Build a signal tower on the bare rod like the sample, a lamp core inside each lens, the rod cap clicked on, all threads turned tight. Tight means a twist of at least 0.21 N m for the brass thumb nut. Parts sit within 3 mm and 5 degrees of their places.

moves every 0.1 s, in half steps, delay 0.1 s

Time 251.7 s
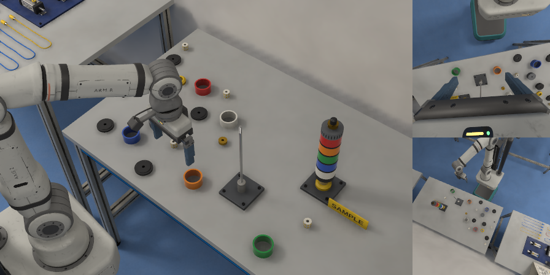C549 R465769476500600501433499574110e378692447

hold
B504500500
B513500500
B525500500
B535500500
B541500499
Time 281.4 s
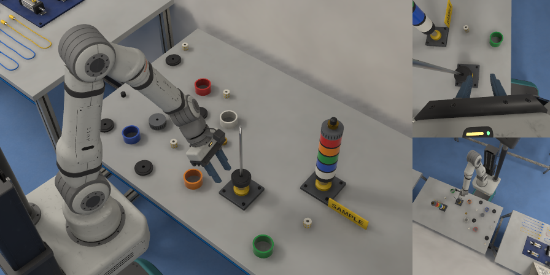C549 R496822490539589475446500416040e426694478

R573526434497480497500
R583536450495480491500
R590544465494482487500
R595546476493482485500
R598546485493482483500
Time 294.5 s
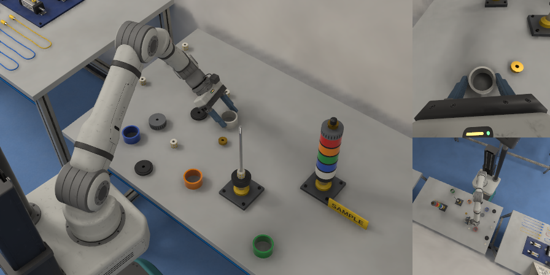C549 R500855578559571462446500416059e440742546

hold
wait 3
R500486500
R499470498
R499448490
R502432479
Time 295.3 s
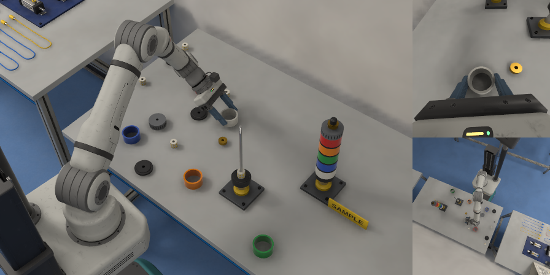C549 R500851578559571462446500416058e439738544

R505418463
R507412449
R506410441
R507410437
R507410437
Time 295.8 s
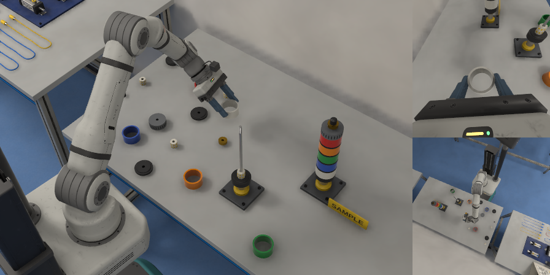C549 R501830567559571463446500416058e436719528

R507410437
R508412439497500499500
R508412439
R507412437
R507410437
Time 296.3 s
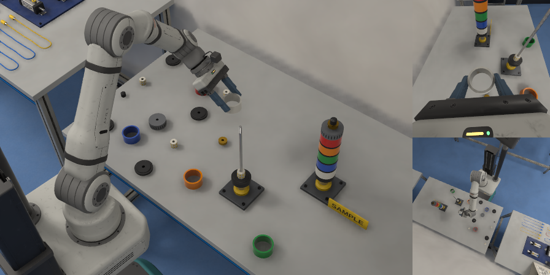C549 R503806550560571462447500415058e430704509

R508412434
R507416431
R508422426
R508426422
R509436415
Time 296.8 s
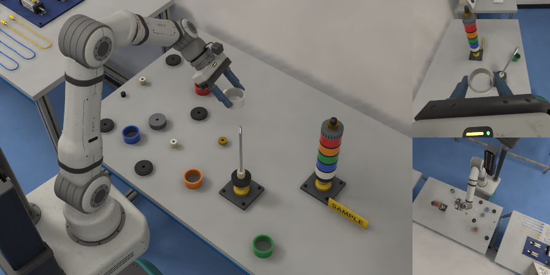C549 R505785532560571462447500415058e420695488

R509448409
R507470412
R508490422
R506506441
R504512459
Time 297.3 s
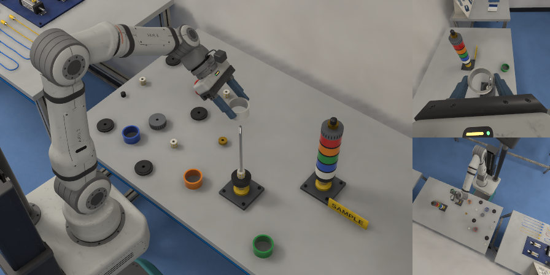C549 R508776510560571462447500415058e412692474

R500510475
R500506487
hold
hold
R500500500
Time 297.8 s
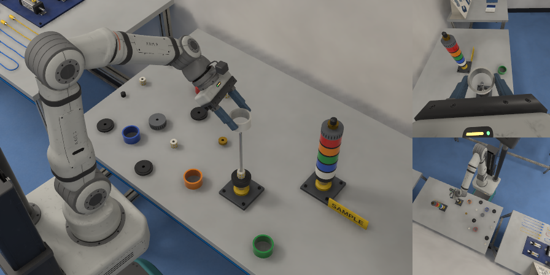C549 R508778505560571462447500416058e411692473

hold
R500502500
R500514500
R500528500
R500542500
R500554500
R500572500
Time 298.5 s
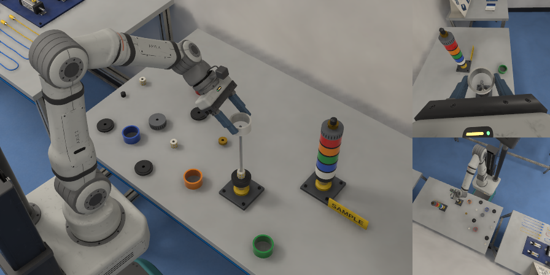C549 R508786505560571462446500416058e415692477

R500586500
R500594500
R498596501
R498596501
R498596501501500502500
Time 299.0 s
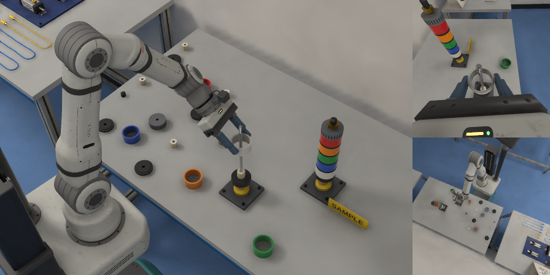C549 R508810505560570461446500416058e428697489

R500594500
R500592500
R500578500
R498560501
R497538499
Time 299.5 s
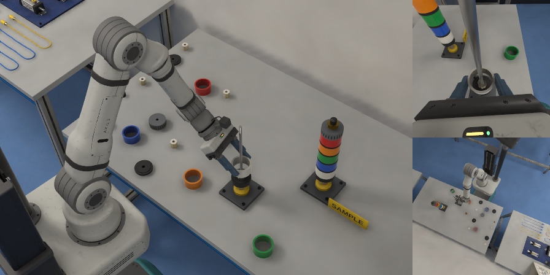C549 R508831505560570461446499416058e443706502

R499524498
R500512500
R500506500
R500502500
hold
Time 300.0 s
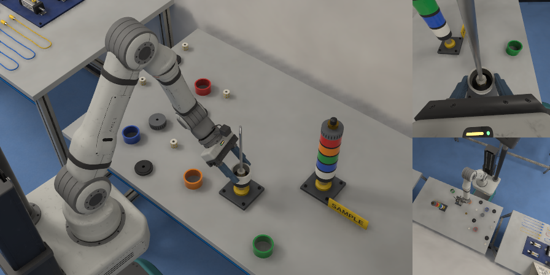C549 R508836505560570462446500416058e446708504

hold
R500502500500500500515
hold
hold
hold
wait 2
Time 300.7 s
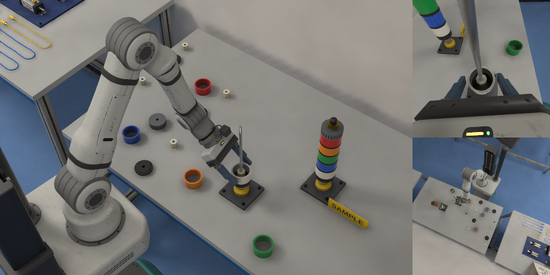C549 R508836505560570462446500416073e446708504

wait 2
R489494506
R475490514
R457486529
R446486542500500500503
R443490565
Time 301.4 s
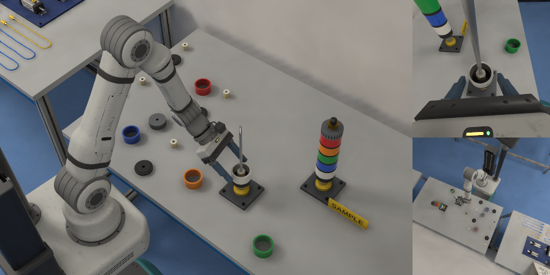C549 R502834510560570462446500416073e440706506

R447498584
R454506599
R459510601
R466512603
R468512605
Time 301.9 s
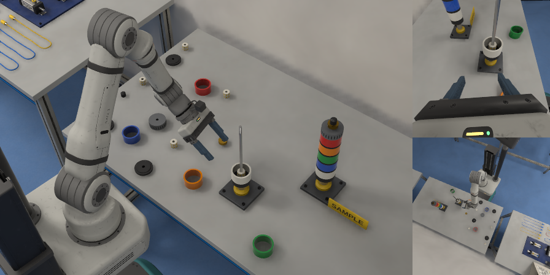C549 R489834533560570462446500416076e432711519

R471514606
R473516605
R475520607
R477522606
R477524604
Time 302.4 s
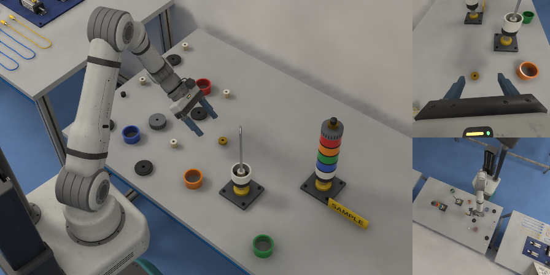C549 R482839561559571461446499416076e428722535

R476526602
R479526591
R482524575
R486518555
R491512537
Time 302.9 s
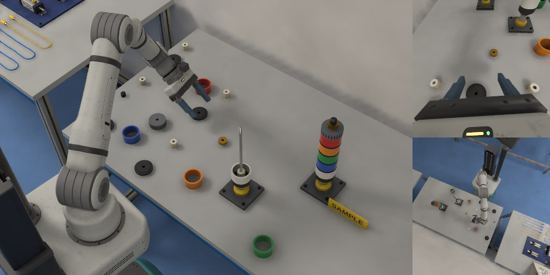C549 R476845584559571461446499416076e425735547

R496506520
R499502509
hold
R499500503
hold
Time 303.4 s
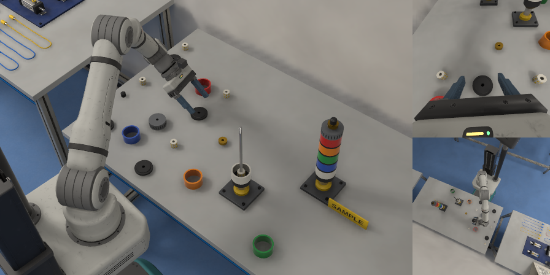C549 R475846588559571462446499416076e424737548

R500500500
hold
hold
R499516498
R499532498
R499546498
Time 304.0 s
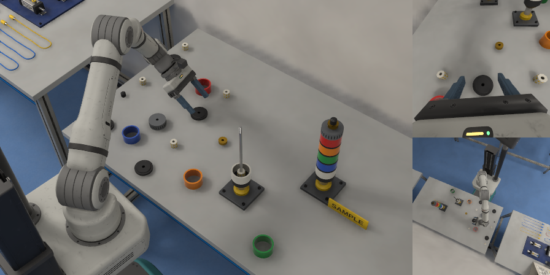C549 R475850588559571462446499416076e425739550

R499546498
R499534498
R500518500
R500508500
hold
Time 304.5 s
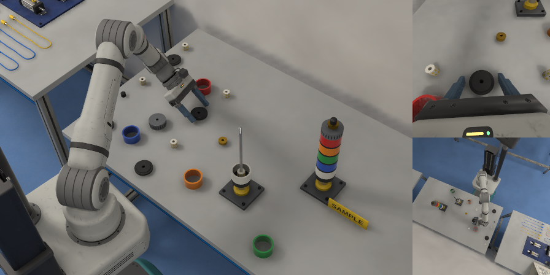C549 R475857588559571462446499416076e425744553

hold
R500498500500500500471
hold
hold
hold
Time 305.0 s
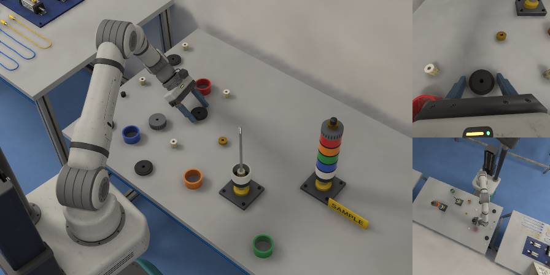C549 R475857588559571462446499416062e425744553

hold
hold
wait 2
R500486500
R499470498
R503448491
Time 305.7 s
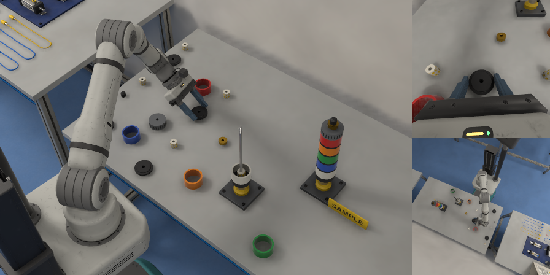C549 R475855588559571462446499416058e425742551

R508434479
R515422462
R522418445
R527416435
R528418430
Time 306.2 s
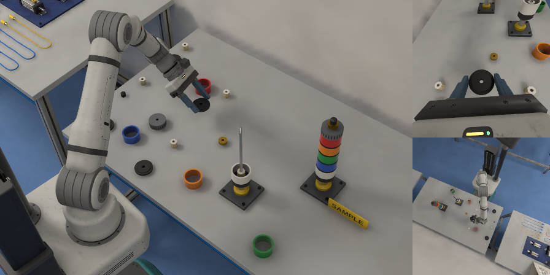C549 R479835577559571462447500415058e426725538

R528420430
R526420431
R527418433
R527418433
R525418435
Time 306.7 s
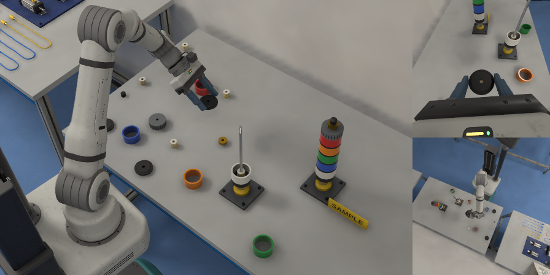C549 R486814559559571462446500416058e425708518

R525416435
R527416435
R527418433
R528422430
R529426428
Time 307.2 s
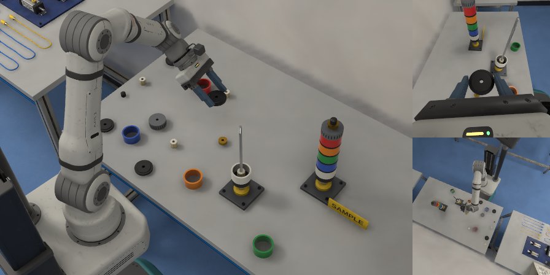C549 R493792542559571462446500416058e421697497

R532432423
R533438418
R535450413
R538464408
R535484413
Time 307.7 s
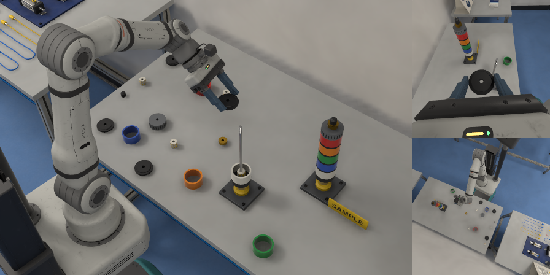C549 R504778517559571462446500416058e414693479

R531500425
R522510445
R515510462
R510508478
R505506488
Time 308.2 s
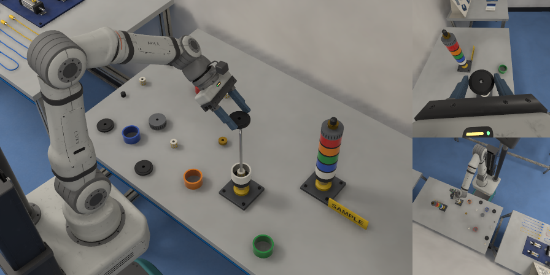C549 R508780506559571462446500416058e412692474

hold
hold
hold
R500504500
R500510500
R500514500
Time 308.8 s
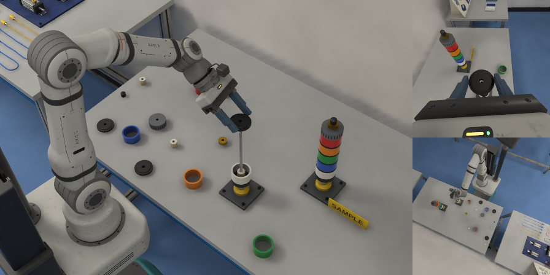C549 R508780505559571462446500416058e412692474

R500516500
R500520500
R499528498
R499542498
R500554500
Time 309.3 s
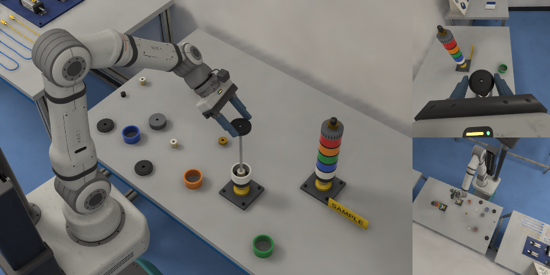C549 R508786505559571462446500416058e416693477

R500572500
R500588500
R500596500
R500596500
R498596501
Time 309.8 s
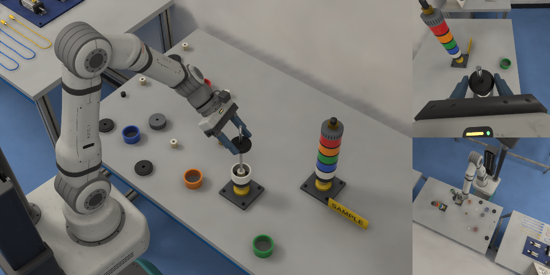C549 R509808505559571461446500416058e428697488

R498592501
R498578501
R498560501
R498538501
R500524500
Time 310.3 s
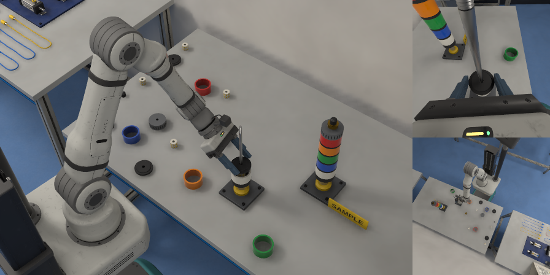C549 R508828505560570461446500416058e441704499

R500512500
R500508500
hold
hold
hold
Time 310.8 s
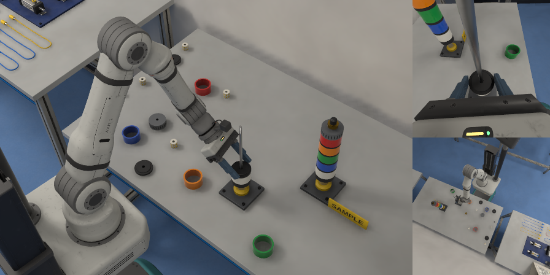C549 R509831505560570461446500416059e442705501

R499500498500500500516
hold
hold
hold
hold
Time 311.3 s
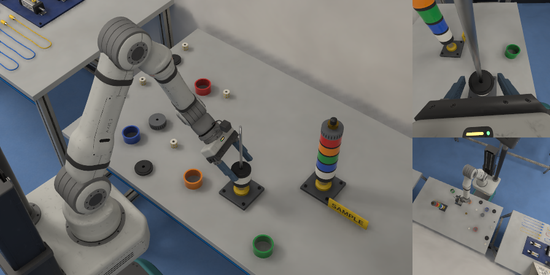C549 R508831505560570462446500416075e442705501

hold
R490496507
R478492516
R460486525
R448486534500500500467
R436494548
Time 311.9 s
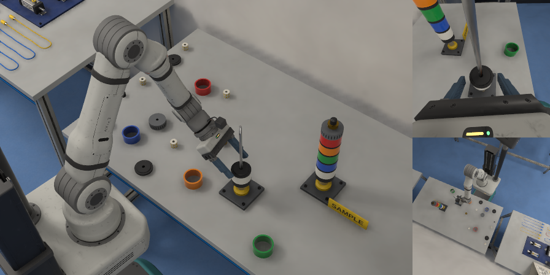C549 R503829509560570462446500416075e437704502

R429506559500500500466
R426516564
R428522565
R431528566
R432532568
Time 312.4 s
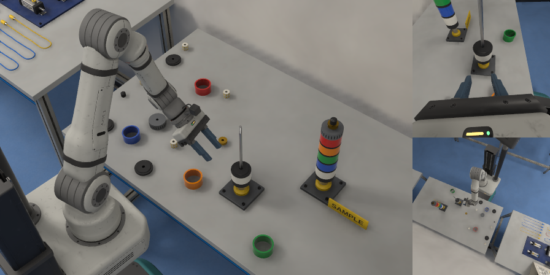C549 R484831525560570462446500416041e428706514

R432534568
R433534568
R433536568
R435534565
R441532559
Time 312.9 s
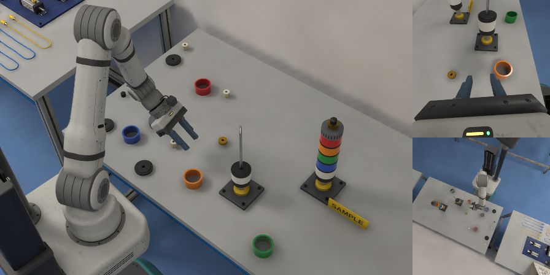C549 R466840542560570461446500416041e420715530

R449528552
R462522539
R473514528
R484508516
R492504509
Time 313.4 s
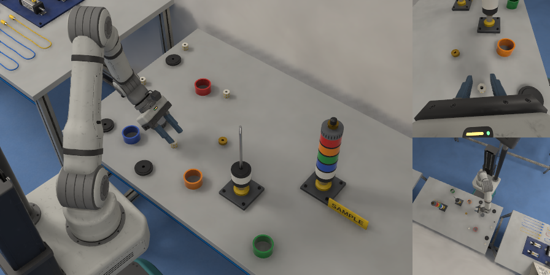C549 R455846553560570461446500416041e414720537

R497502503
hold
hold
hold
R500514500
R498528501
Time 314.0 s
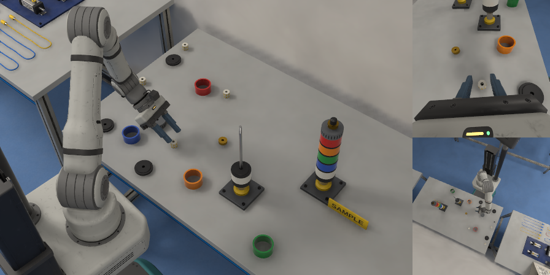C549 R455847554560571462446500416041e414721538

R498540501
R498540501
R499530498
R500516500
R500506500
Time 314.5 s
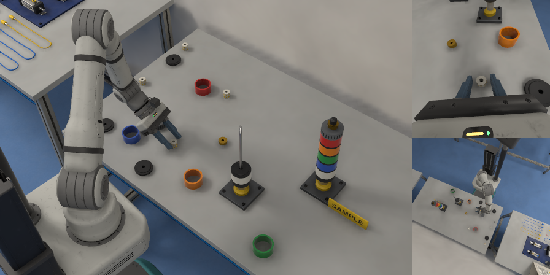C549 R454856554560570461446500416041e414727543

R500502500
hold
R500500500500500500470
hold
hold
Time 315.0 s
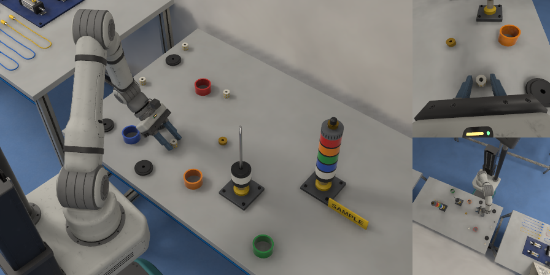C549 R454856554560570462446500416036e415728543

hold
hold
hold
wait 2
R499486498
R501470497
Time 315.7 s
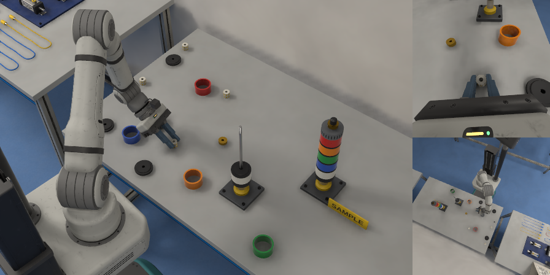C549 R454856554560570462446500416022e414727543

R506452494
R515436487
R527422474
R537416465
R545414458
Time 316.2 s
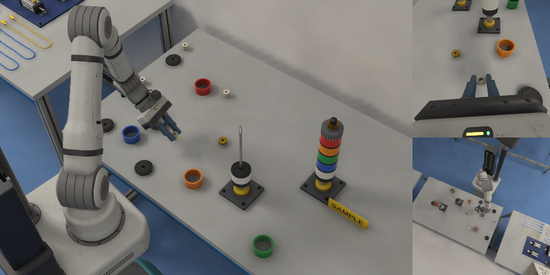C549 R458840550559571462446500416022e416714529

R547414458
R547416458
R547416458
R547416456
R547416458
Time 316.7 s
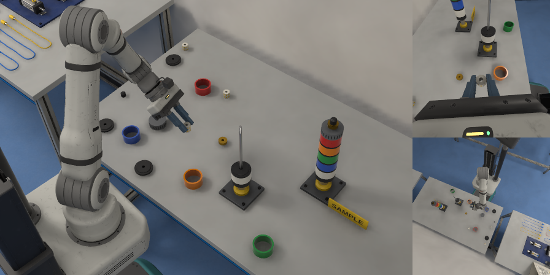C549 R471818539559571462446499416022e418700506

R547416458
R547416458
R547418456
R549420455
R554422453
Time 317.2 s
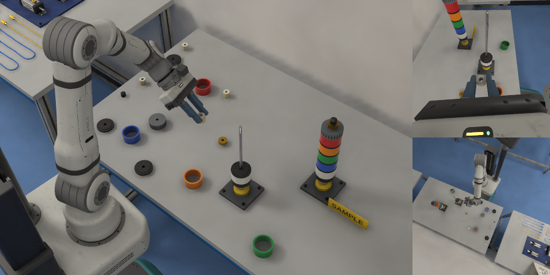C549 R483797528559571462446499416022e414694485

R557426450
R560434445
R562444444
R563462446
R557480450
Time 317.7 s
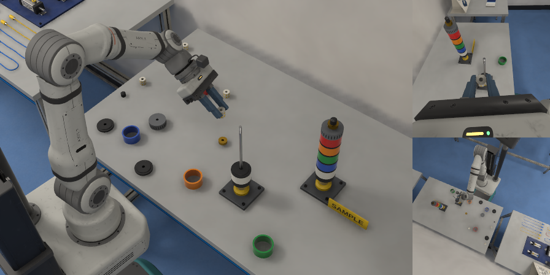C549 R499779514559571462446500416022e410692474

R544494461
R531502473
R518504484
R510504493
R503502497
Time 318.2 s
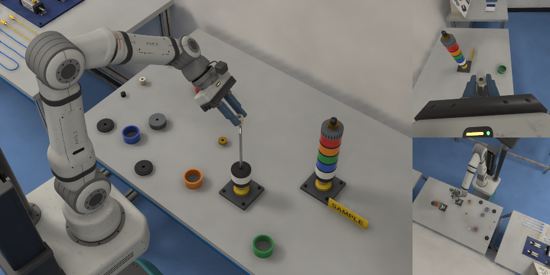C549 R508778505559571462446500416022e412692474

hold
hold
R500506500
R500512500
R500514500
R500514500
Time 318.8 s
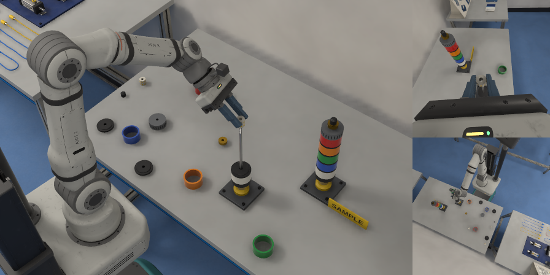C549 R508780505559571462446500416022e412692474

R500520500
R500528500
R500540500
R498552501
R498570501
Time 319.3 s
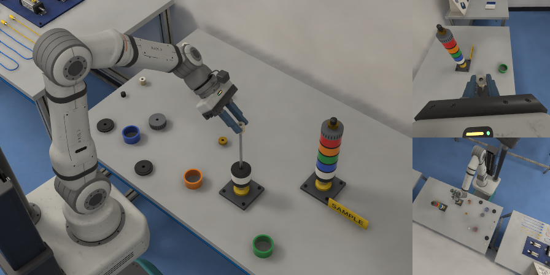C549 R508788505560571462446500416022e417693478

R500582500
R500588500
R500590500
R500590500
R500588500
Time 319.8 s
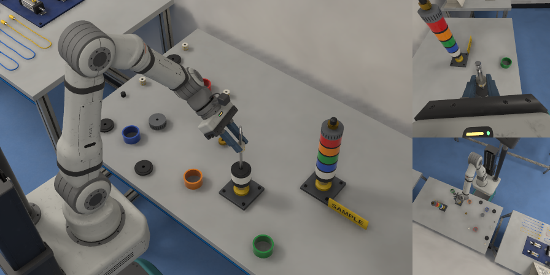C549 R508810505560570461446500416022e430697490

R498574501
R498556501
R498536501503500501500
R500524500
R500512500
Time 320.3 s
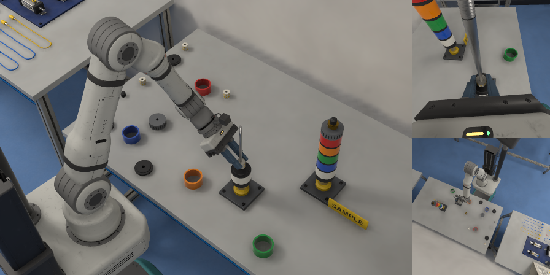C549 R508826505559571462446500416022e439703498

R500506500
hold
hold
R499502498500500500516
hold
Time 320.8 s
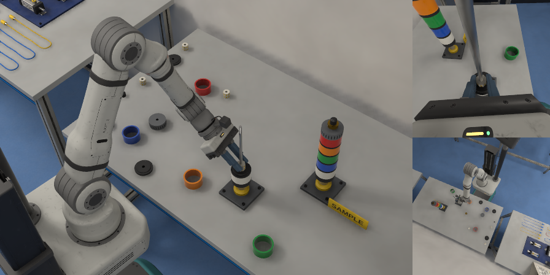C549 R508827505560571462446500416022e439703498

hold
hold
hold
hold
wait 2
R488496508
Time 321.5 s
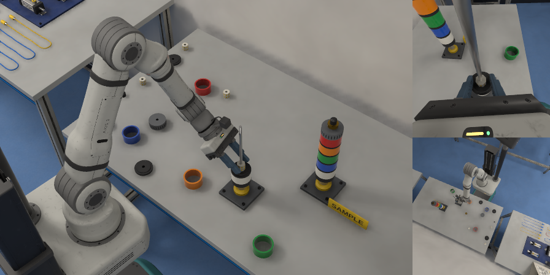C549 R508827505560571462446500416038e440703498

R474490517
R455486529
R441484538500500500537
R424492550
R411506558
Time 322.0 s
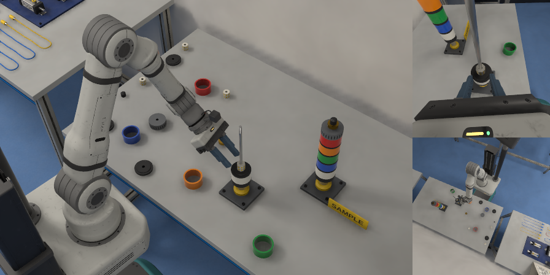C549 R498824512560571462446500416042e431701500

R406518562
R406524562
R406528562
R408528561
R406526562
